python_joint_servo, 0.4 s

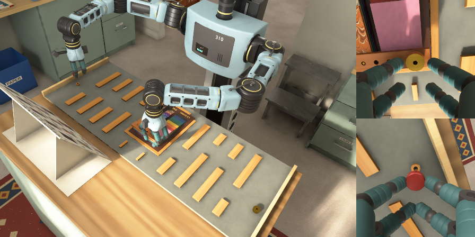R joints 108 72 -109 85 95 -88 128, 486 -451 81, 0 0 -100, -43 -90 0, 18, tips 18 -17 131, 19 17 131, -19 6 127, -19 -6 127. L joints 90 17 -89 71 -90 91 138, 545 58 68, 0 0 -100, 10 99 0, 28, tips 19 22 131, 19 -22 131, -19 -22 131, -19 21 131. Torso joints 656. Base. Camera 1045 509 862, -58 -40 -71, -62 78 6
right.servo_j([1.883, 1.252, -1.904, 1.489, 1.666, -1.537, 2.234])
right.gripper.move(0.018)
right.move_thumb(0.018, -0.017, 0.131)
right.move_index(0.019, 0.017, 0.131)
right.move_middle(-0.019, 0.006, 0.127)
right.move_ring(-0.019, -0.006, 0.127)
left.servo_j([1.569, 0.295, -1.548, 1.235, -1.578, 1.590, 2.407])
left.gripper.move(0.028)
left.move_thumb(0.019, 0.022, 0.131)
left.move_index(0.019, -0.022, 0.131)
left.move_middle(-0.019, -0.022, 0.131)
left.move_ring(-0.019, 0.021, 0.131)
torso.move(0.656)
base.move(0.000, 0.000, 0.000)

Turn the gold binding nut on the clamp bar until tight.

right.servo_j([1.882, 1.252, -1.905, 1.488, 1.666, -1.536, 2.233])
right.gripper.move(0.003)
right.move_thumb(0.018, -0.007, 0.128)
right.move_index(0.019, 0.000, 0.124)
right.move_middle(-0.019, 0.001, 0.125)
right.move_ring(-0.019, -0.002, 0.125)
left.servo_j([1.563, 0.329, -1.550, 1.269, -1.582, 1.586, 2.942])
left.move_middle(-0.019, -0.021, 0.130)
